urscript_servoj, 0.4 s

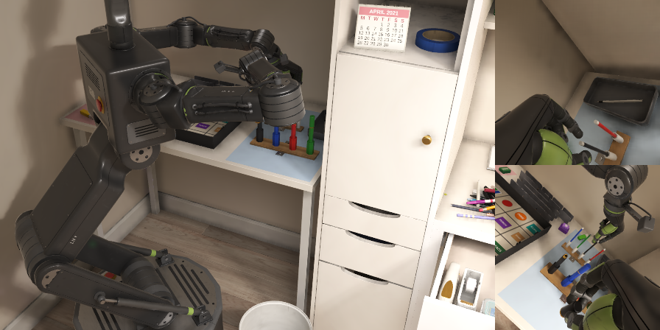R joints 114 57 -108 135 -103 52 -139, 372 -113 199, -1 0 -100, 71 70 0, 7, tips 16 35 124, 24 57 125, 6 57 124, -10 43 56, -22 42 51. L joints 79 22 -80 85 47 -77 64, 603 60 133, 0 -1 -100, -100 -1 0, 9, tips 15 -30 125, 15 -63 125, 6 -44 74, -10 -40 66, -22 -39 59. Torso joints 352. Base. Camera -401 -1419 1006, 41 73 -55, 87 -49 0
servoj([1.9899, 0.9887, -1.8913, 2.3614, -1.7909, 0.9044, -2.4274]) # right
rq_move(237) # right
set_thumb([0.016, 0.035, 0.124]) # right
set_index([0.024, 0.057, 0.125]) # right
set_middle([0.006, 0.057, 0.124]) # right
set_ring([-0.010, 0.043, 0.056]) # right
set_little([-0.022, 0.042, 0.051]) # right
servoj([1.3819, 0.3924, -1.3897, 1.4766, 0.8184, -1.3412, 1.1108]) # left
rq_move(232) # left
set_thumb([0.015, -0.030, 0.125]) # left
set_index([0.015, -0.063, 0.125]) # left
set_middle([0.006, -0.044, 0.074]) # left
set_ring([-0.010, -0.040, 0.066]) # left
set_little([-0.022, -0.039, 0.059]) # left
set_torso([0.352])
set_base([0.000, 0.000, 0.0000])

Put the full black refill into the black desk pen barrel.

rq_move(255) # right
set_thumb([0.017, 0.044, 0.121]) # right
set_index([0.022, 0.051, 0.123]) # right
set_middle([0.006, 0.054, 0.123]) # right
set_little([-0.021, 0.042, 0.051]) # right
servoj([1.3743, 0.3903, -1.3931, 1.4732, 0.8123, -1.3363, 1.1110]) # left
set_thumb([0.015, -0.029, 0.124]) # left
set_index([0.015, -0.064, 0.125]) # left
set_middle([0.006, -0.044, 0.073]) # left
set_ring([-0.010, -0.040, 0.065]) # left
set_base([0.000, 0.000, 0.0004])
